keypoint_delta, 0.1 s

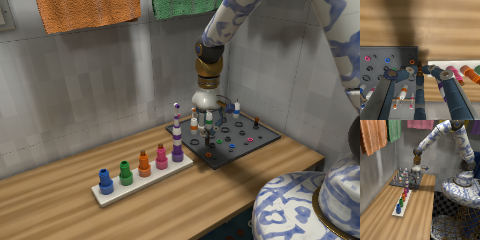R 73 434 687, 1 100 0, -100 1 -6, 9, tips 0 -13 146, 11 6 146, -11 6 146. Base. Camera 567, -1 50 87, 100 2 0

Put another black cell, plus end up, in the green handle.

R468493459492501499510501500t500510495i486493492m513492492
